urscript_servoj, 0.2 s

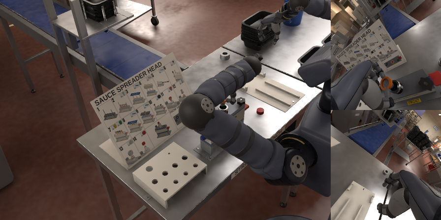R joints 148 72 -114 115 92 -86 46, 460 -341 244, 0 0 -100, 100 -9 0, 44, tips 15 17 124, 24 76 125, 7 77 125, -10 41 66, -21 40 59. L joints 140 31 -102 126 96 -83 98, 402 68 203, 0 1 -100, -99 -11 0, 18, tips 17 -24 107, 17 -69 107, 7 -45 63, -10 -42 56, -22 -42 51. Torso joints 623. Base. Camera -195 908 1070, 55 -51 -66, -73 -68 -9
servoj([2.5826, 1.2613, -1.9920, 2.0111, 1.6001, -1.4967, 0.7974]) # right
rq_move(137) # right
set_thumb([0.015, 0.017, 0.124]) # right
set_index([0.024, 0.076, 0.125]) # right
set_middle([0.007, 0.077, 0.125]) # right
set_ring([-0.010, 0.041, 0.066]) # right
set_little([-0.021, 0.040, 0.059]) # right
servoj([2.4385, 0.5389, -1.7857, 2.2065, 1.6764, -1.4486, 1.7190]) # left
rq_move(208) # left
set_thumb([0.017, -0.024, 0.107]) # left
set_index([0.017, -0.069, 0.107]) # left
set_middle([0.007, -0.045, 0.063]) # left
set_ring([-0.010, -0.042, 0.056]) # left
set_little([-0.022, -0.042, 0.051]) # left
set_torso([0.623])
set_base([0.000, 0.000, 0.0000])

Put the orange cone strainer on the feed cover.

servoj([2.5824, 1.2640, -1.9923, 2.0138, 1.5991, -1.4958, 0.7978]) # right
servoj([2.4313, 0.5260, -1.7886, 2.2139, 1.6671, -1.4392, 1.7412]) # left
rq_move(248) # left
set_thumb([0.018, -0.029, 0.105]) # left
set_index([0.018, -0.063, 0.106]) # left
set_ring([-0.011, -0.042, 0.057]) # left
set_little([-0.021, -0.041, 0.052]) # left
set_torso([0.624])
set_base([0.000, 0.000, 0.0001])
